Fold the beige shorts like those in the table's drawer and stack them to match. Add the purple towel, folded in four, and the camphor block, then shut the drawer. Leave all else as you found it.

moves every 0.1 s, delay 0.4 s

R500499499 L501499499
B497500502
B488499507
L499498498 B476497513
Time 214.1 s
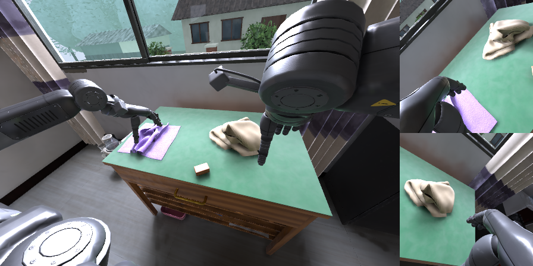C539 R534560307500600500555500584096t515488623i521606624m504606625r487607622l472604602e589516245 L439579352500600500445500416096t515512623i521394624m504394625r487393622l472396602e374535273 E534531

B465496519
B454495525
B446493530
B439492533
B436492535
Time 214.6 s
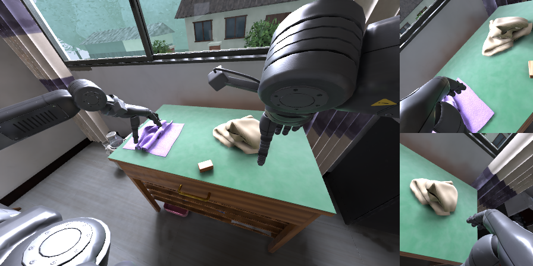C539 R534560306500600499555501584096t515488623i521606624m504606625r487607622l472604602e589515245 L439579351500600499445499416096t515512623i521394624m504394625r487393622l472396602e375534273 E534531

B435491536
B437491536
B439492534
B445493530
B451494527
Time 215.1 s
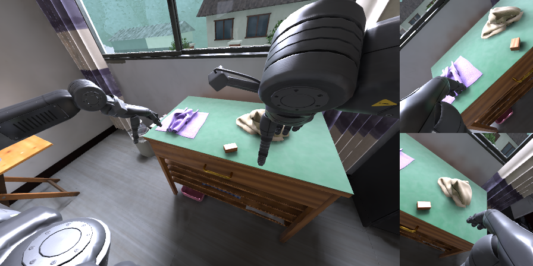C539 R534560307500600500555500584096t515488623i521606624m504606625r487607622l472604602e592515247 L439578352500600500445500416096t515512623i521394624m504394625r487393622l472396602e377535277 E534531

B461495522
B472497516
B483498509
hold
hold
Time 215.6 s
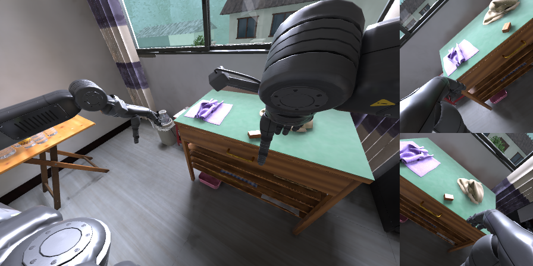C538 R534559307500600500555500584096t515488623i521606624m504606625r487607622l472604602e591516247 L439578352500600500445500416096t515512623i521394624m504394625r487393622l472396602e377535277 E534531

hold
R501499499
hold
hold
hold
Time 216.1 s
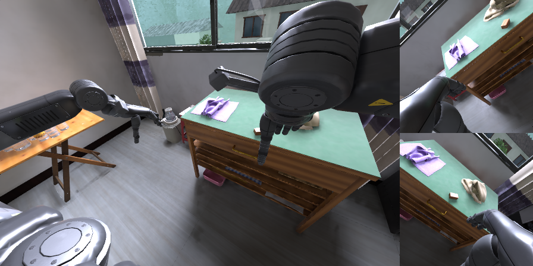C539 R534560307500600500555500584096t515488623i521606624m504606625r487607622l472604602e589516245 L439579352500600499445500416096t515512623i521394624m504394625r487393622l472396602e374535273 E534531

hold
hold
E488502
E462507
E432513
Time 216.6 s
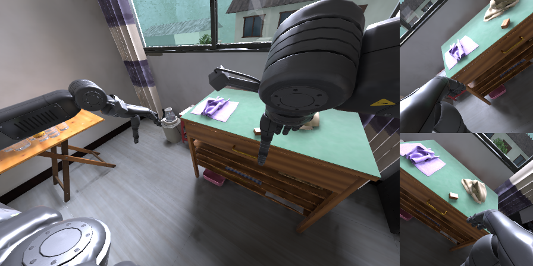C539 R534560307500600500555500584096t515488623i521606624m504606625r487607622l472604602e589516245 L439579352500600500445500416096t515512623i521394624m504394625r487393622l472396602e374535273 E534531

E412517
E413517
E436513
hold
hold
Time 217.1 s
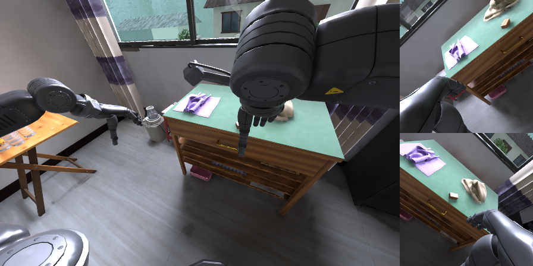C541 R520559312500600500540500592096t515488623i521606624m504606625r487607622l472604602e585515261 L419578340500600500460500408096t515512623i521394624m504394625r487393622l472396602e368534251 E524532

hold
hold
hold
hold
hold
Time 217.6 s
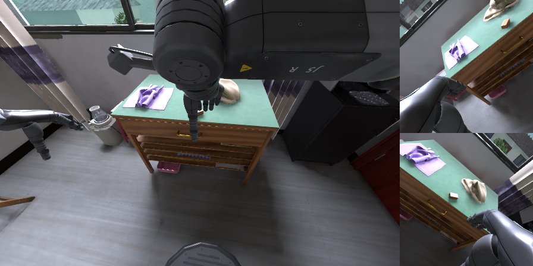C545 R497557315500600500514500599096t515488623i521606624m504606625r487607622l472604602e572513282 L391576315500600500486500401096t515512623i521394624m504394625r487393622l472396602e366532216 E509536

hold
R499501497498500502500
R497503494496500506500e503503501
R494506491493501510500e507505501
R491507487490501514500e508506501
R488508483486502517500e512510502
R486506479483503521500e513512502
R484504475480505524500e516515502
R482499472476507527500e519516501
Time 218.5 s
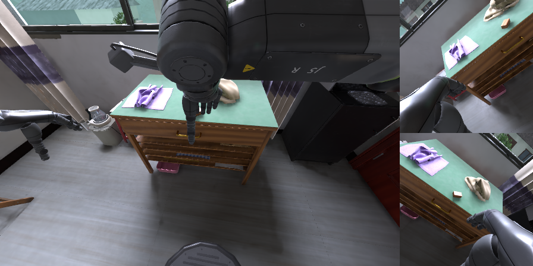C545 R495559313493600495514506599096t515488623i521606624m504606625r487607622l472604602e574514283 L391576315500600500486500401096t515512623i521394624m504394625r487393622l472396602e366532216 E509536

R480493470472509530500e521518500
R480484469469511533500e523520499
R483475471465514534500e525524498
R486465476460516535500e526524496
R491456484456518536500e526525494
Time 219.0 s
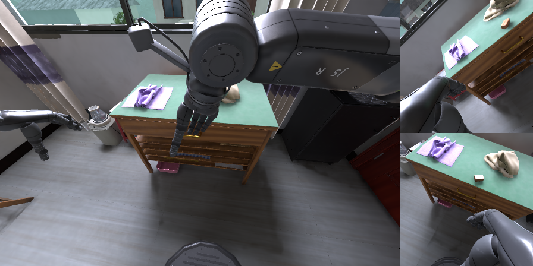C545 R485561301457584467512541590096t515488623i521606624m504606625r487607622l472604602e581520284 L391576315500600500486500401096t515512623i521394624m504394625r487393622l472396602e366532216 E509536

R498449493452521536500e528528492
R507444505448522536500e529528489
R518445518445523535500e528530487
R529448533441524535500e529531484
R540457545438524535500e529531481
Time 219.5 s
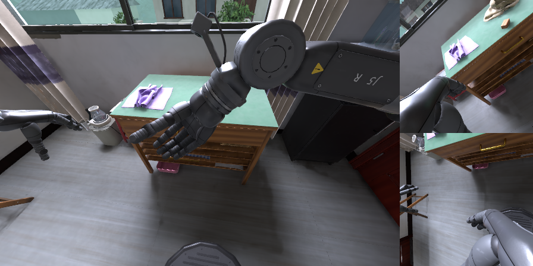C545 R475545288415517451491588547096t515488623i521606624m504606625r487607622l472604602e594531282 L391576315500600500486500401096t515512623i521394624m504394625r487393622l472396602e366532216 E509536

R551470555436524535500e528529478
R561485561435524535500e528528475
R570503562435524534500
R577518560437524534500
R584532553438526535500
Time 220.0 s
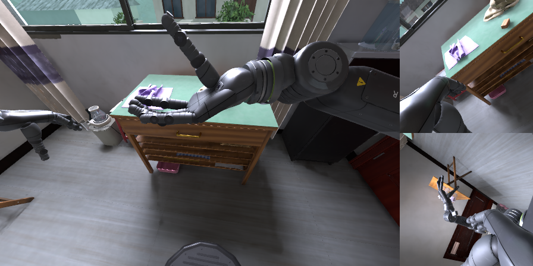C545 R484517301420442513441576473096t515488623i521606624m504606625r487607622l472604602e608545275 L391576315500600500486500401096t515512623i521394624m504394625r487393622l472396602e366532216 E509536

R587543541441527535500e523520464
R590550528445528534500e522517461
R589553514449528532500e521512459
R587552500453529531500e519506458
R583549486456530529500e516502458
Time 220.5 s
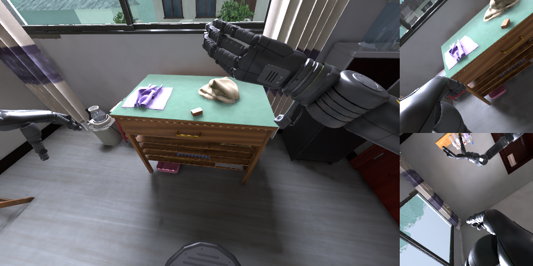C545 R521521334474474593406487470096t515488623i521606624m504606625r487607622l472604602e622556260 L391576315500600500486500401096t515512623i521394624m504394625r487393622l472396602e366532216 E509536

R575544474460530527500e514498458
R566538465465529524500e511495459
R557532459468527521500e508493463
R548526456471525518500e506491466
R539521455474523516500e505490467
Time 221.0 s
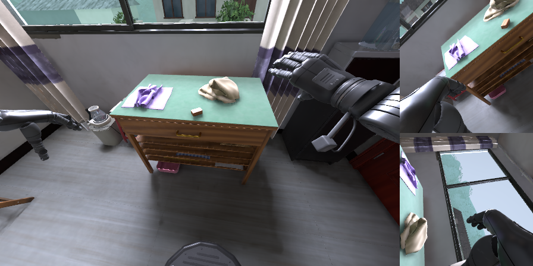C545 R565550340512556582432444548096t515488623i521606624m504606625r487607622l472604602e632561240 L391576315500600500486500401096t515512623i521394624m504394625r487393622l472396602e366532216 E509536

R531516455477521513500e503491471
R524511459480518510500e502492477
R518508463483515508500e501492480
R514505469486512507500
R510503475489510505500
